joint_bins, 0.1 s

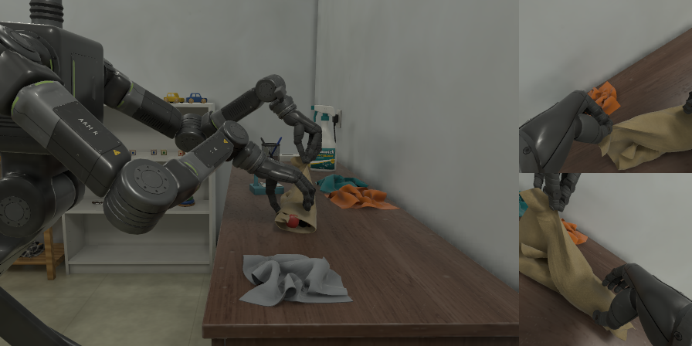R joints 50 15 -63 97 4 -77 67, 554 5 846, 26 10 -96, 97 -1 26, 50, tips 15 14 124, 21 79 126, 4 80 125, -13 80 122, -27 82 109. L joints 56 25 -33 87 35 -85 32, 615 178 934, -1 -14 -99, -100 1 1, 0, tips 14 -40 124, 20 -47 125, 4 -50 125, -12 -47 122, -28 -49 109. Torso joints 277. Base. Camera 429 -964 1108, 5 98 -18, 100 -4 1

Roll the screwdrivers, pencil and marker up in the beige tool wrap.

130 126 130 124 137 124 124 132 128 128 128 128 128 128 128 128 128 128 128 128 128 128 128 128 128 128 128 128 128 128 0 128 128 128 128 128 128 128 128 128 128 128 128 128 128 128 128 128 128 128
